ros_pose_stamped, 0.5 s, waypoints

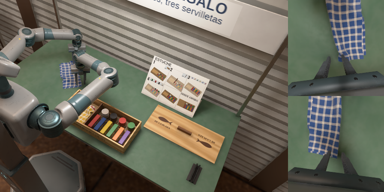R 589 49 22, -7 7 -99, 71 -70 -10, 45. L 755 216 22, -7 7 -99, -71 70 10, 45. Base. Camera -308 -882 1390, 59 26 -77, 49 -87 8
right_pose: {position: {x: 0.5887, y: 0.0486, z: 0.0219}, orientation: {x: -0.922, y: -0.384, z: 0.018, w: 0.047}}
right_gripper: {position: 0.0449}
left_pose: {position: {x: 0.7547, y: 0.2158, z: 0.0223}, orientation: {x: 0.384, y: -0.922, z: -0.048, w: 0.018}}
left_gripper: {position: 0.0451}
base: {forward: 0.0000, left: 0.0000, turn_left: 0.000}

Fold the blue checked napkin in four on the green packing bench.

right_pose: {position: {x: 0.5919, y: 0.0447, z: 0.0775}, orientation: {x: -0.923, y: -0.384, z: 0.013, w: 0.033}}
right_gripper: {position: 0.0451}
left_pose: {position: {x: 0.7579, y: 0.2123, z: 0.0780}, orientation: {x: 0.385, y: -0.922, z: -0.033, w: 0.012}}
left_gripper: {position: 0.0453}
